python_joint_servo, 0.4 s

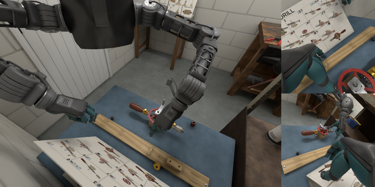R joints 122 46 -134 109 -45 35 132, 486 -125 192, 0 0 -100, 18 98 0, 42, tips 15 18 124, 24 76 125, 6 76 125, -10 40 66. L joints 70 54 -81 98 94 -54 -14, 537 177 109, -16 -3 -99, -58 82 7, 71, tips 15 12 123, 15 -105 124, 6 -44 74, -10 -40 66. Torso joints 421. Base. Camera 785 28 614, -66 16 -73, 23 97 1
right.servo_j([2.135, 0.795, -2.336, 1.905, -0.781, 0.618, 2.307])
right.gripper.move(0.042)
right.move_thumb(0.015, 0.018, 0.124)
right.move_index(0.024, 0.076, 0.125)
right.move_middle(0.006, 0.076, 0.125)
right.move_ring(-0.010, 0.040, 0.066)
left.servo_j([1.228, 0.944, -1.415, 1.703, 1.635, -0.941, -0.252])
left.gripper.move(0.071)
left.move_thumb(0.015, 0.012, 0.123)
left.move_index(0.015, -0.105, 0.124)
left.move_middle(0.006, -0.044, 0.074)
left.move_ring(-0.010, -0.040, 0.066)
torso.move(0.421)
base.move(0.000, 0.000, 0.000)

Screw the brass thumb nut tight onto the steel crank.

right.servo_j([2.136, 0.795, -2.336, 1.904, -0.781, 0.619, 2.306])
right.move_index(0.023, 0.075, 0.125)
right.move_ring(-0.010, 0.041, 0.065)
left.servo_j([1.229, 0.918, -1.417, 1.673, 1.615, -0.932, -0.227])
left.gripper.move(0.065)
left.move_thumb(0.015, 0.005, 0.124)
left.move_index(0.015, -0.098, 0.125)
left.move_middle(0.006, -0.044, 0.073)
left.move_ring(-0.010, -0.040, 0.065)
